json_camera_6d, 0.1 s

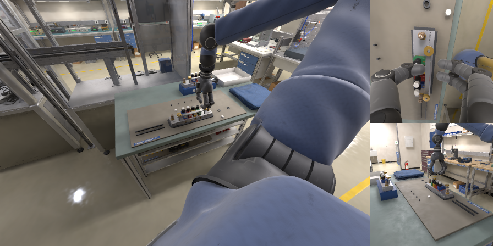R 108 -113 774, 0 72 70, 38 65 -66, 25, tips 0 -25 159, 15 22 160, -15 23 160. Base. Head -48 44. Camera 586, 0 -72 -70
{"arm": {"position": [0.108, -0.113, 0.774], "rotation": [0.926, -0.265, 0.270, 0.378, 0.645, -0.664], "gripper": 0.025, "thumb": [0.000, -0.025, 0.159], "index": [0.015, 0.022, 0.160], "middle": [-0.015, 0.023, 0.160]}, "base": [0.000, 0.000, 0.000], "head": [-0.839, 0.766]}

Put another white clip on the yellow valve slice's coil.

{"arm": {"position": [0.162, -0.103, 0.793], "rotation": [0.926, -0.268, 0.267, 0.378, 0.644, -0.665], "gripper": 0.024, "thumb": [0.000, -0.024, 0.159], "index": [0.015, 0.023, 0.160], "middle": [-0.015, 0.022, 0.160]}, "base": [0.000, 0.000, 0.000], "head": [-0.838, 0.766]}
